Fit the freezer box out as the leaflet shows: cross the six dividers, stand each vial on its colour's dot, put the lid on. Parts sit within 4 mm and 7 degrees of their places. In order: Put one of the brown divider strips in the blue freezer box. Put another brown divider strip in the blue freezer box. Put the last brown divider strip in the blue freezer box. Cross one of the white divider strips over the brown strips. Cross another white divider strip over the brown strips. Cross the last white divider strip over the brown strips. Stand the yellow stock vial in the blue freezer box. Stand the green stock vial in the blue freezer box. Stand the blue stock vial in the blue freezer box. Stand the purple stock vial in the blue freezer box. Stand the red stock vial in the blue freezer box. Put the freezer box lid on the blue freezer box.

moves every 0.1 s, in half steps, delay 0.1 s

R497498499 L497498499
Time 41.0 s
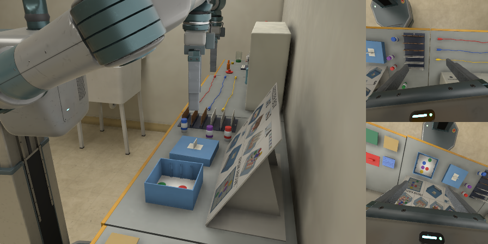C524 R507563435500600500509500600128e477507356 L532575574500600500508500600128e456492611

B500503500
B501512500
B502524500
B503537500
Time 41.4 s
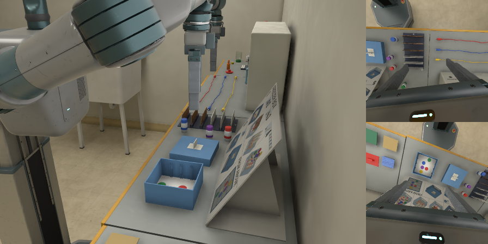C524 R507563437500600501509499600128e478507360 L532575577500600501508499600128e457492615

R500498511 B503547500
B504555500
B505561500
B505565500
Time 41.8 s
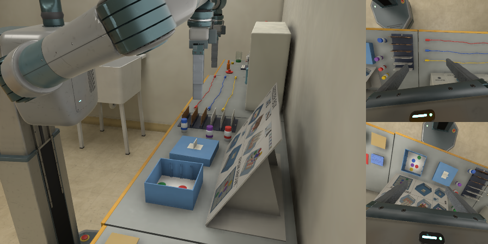C524 R511563460500600500509500600128e481507382 L536575600500600500508500600128e460492637

B505566500
B504564500
B504560500
B504554500
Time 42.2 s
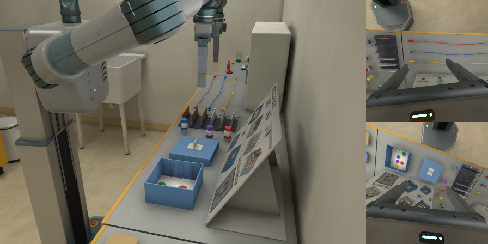C524 R515563487500600500509500600128e485507408 L540576627500600500508500600128e464492663

L495494493 B504545500
B502535500
B501523500
B501511500
